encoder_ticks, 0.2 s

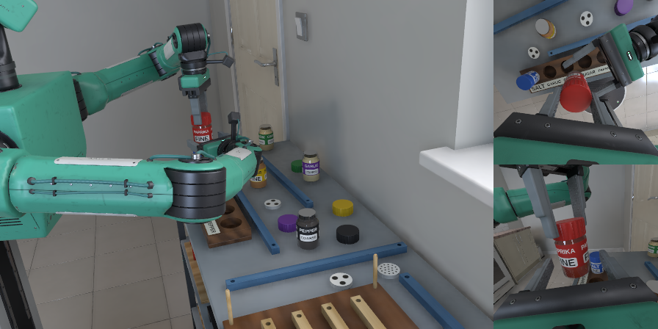R joints 85 6 -104 86 12 42 -111, 439 258 202, -52 85 -1, 85 52 -1, 85. L joints 95 60 -71 127 106 -107 -122, 432 267 265, 1 0 -100, -20 -98 0, 52. Torso joints 540. Base. Camera 585 -1003 639, -3 92 -38, 100 0 -9
3015,2116,868,3024,2180,2531,783,85,3128,2733,1237,3492,3248,835,657,52,540,0,0,2048

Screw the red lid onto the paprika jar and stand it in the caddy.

3031,2183,858,3036,2176,2588,787,85,3153,2678,1210,3486,3257,850,838,43,536,0,0,2048
